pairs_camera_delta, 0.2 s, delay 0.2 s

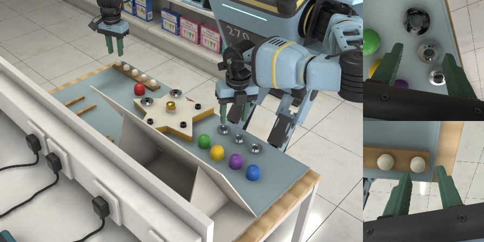R -248 -263 1503, 1 79 62, -89 -28 37, 34. L 154 -9 1176, 0 78 62, 98 -11 15, 54. Base. Camera 809, -1 -78 -62

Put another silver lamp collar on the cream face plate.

R: position x=+0 y=+0 z=+0 rotation rx=+0.0 ry=+0.0 rz=+0.0 | L: position x=+60 y=+46 z=-41 rotation rx=-0.3 ry=-8.4 rz=-7.5
